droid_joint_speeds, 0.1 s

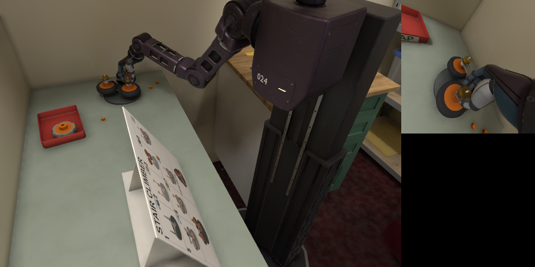R joints -4 32 70 77 14 -69 0, 198 -679 106, -1 1 -100, 37 -93 -1, 26, tips 10 21 104, 21 60 105, 4 59 105, -8 33 50, -18 34 45. Torso joints 798. Base. Camera 629 371 746, -47 -60 -65, -80 61 2

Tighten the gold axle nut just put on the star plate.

[-0.39, 0.66, -0.03, -1.16, 1.91, -0.10, -2.60, 0.75, 0.020, 0.040, 0.001, -0.010, -0.028, 0.000, 0.009, -0.033, 0.002, 0.001, -0.008, 0.055, 0.001, -0.013, 0.054, 0.000, 0.000, 0.000, 0.00]
